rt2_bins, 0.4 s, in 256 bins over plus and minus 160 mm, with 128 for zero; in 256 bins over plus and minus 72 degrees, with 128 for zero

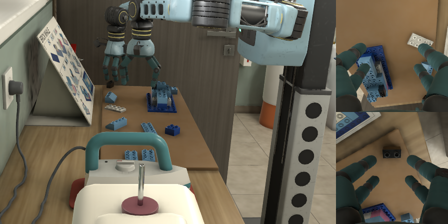R 544 -206 58, 0 0 -100, -45 -89 0, 44, tips 19 -30 131, 19 30 131, -19 30 131, -19 -30 131. L 473 87 119, 0 -1 -100, 97 -23 0, 76, tips 19 46 131, 19 -46 131, -19 -46 131, -19 45 131. Base. Camera 583 1559 506, -13 -94 -31, -99 12 6

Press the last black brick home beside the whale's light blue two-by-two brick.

0 128 128 128 128 128 128 155 128 128 128 128 128 128 128 128 128 128 128 128 170 184 102 128 128 197 82 128 128 128 128 128 128 128 128 128 128 128 128 128 128 128
